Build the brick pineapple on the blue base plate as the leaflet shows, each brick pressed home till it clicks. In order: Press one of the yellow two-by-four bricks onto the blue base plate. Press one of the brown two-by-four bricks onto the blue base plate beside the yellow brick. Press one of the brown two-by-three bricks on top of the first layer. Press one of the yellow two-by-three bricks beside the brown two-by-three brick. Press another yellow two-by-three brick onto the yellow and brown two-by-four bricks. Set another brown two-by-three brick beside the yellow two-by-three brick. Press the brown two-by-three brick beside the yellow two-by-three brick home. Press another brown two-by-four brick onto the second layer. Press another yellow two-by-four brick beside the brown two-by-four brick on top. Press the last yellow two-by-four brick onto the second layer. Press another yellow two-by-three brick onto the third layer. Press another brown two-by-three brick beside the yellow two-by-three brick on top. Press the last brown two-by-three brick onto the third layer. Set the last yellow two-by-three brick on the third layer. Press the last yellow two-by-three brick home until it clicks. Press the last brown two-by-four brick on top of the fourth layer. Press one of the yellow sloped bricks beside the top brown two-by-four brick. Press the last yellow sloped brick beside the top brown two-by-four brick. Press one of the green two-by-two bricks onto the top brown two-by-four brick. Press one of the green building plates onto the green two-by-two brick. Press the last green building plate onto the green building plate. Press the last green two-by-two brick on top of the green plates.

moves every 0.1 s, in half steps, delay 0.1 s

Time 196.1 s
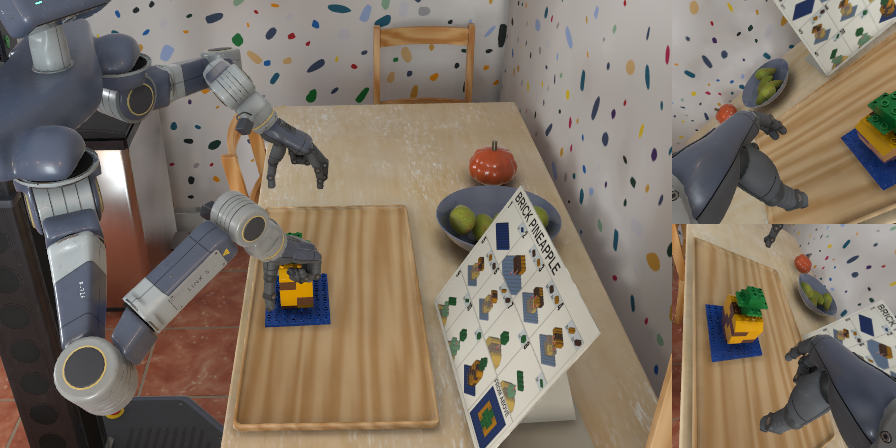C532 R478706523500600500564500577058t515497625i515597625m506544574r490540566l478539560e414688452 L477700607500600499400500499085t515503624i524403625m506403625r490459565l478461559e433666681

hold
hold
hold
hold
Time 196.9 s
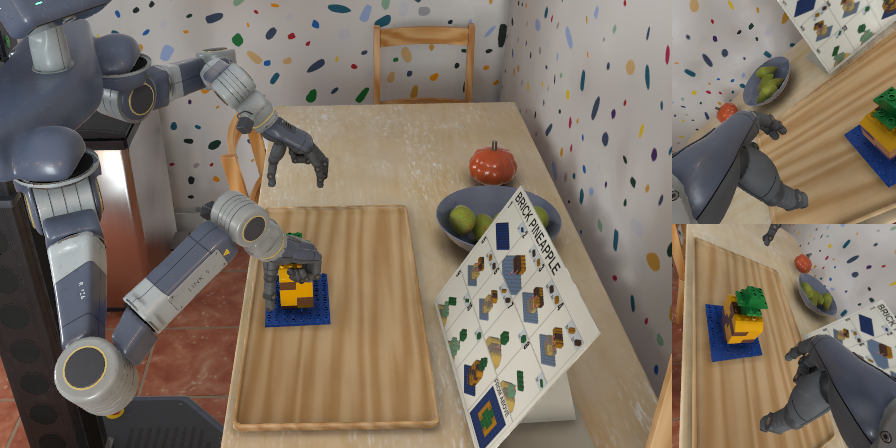C532 R478706523500600500564500577058t515497625i515597625m506544574r490540566l478539560e415688452 L477700609500600500400500499085t515503624i524403625m506403625r490459565l478461559e430666683

hold
hold
hold
hold
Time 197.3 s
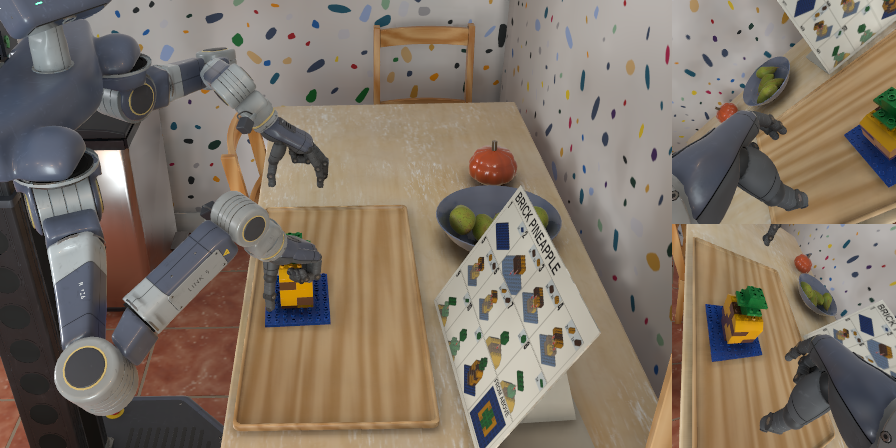C532 R478706523500600500564500577058t515497625i515597625m506544574r490540566l478539560e415688452 L477700609500600500400500499085t515503624i524403625m506403625r490459565l478461559e430666683

done
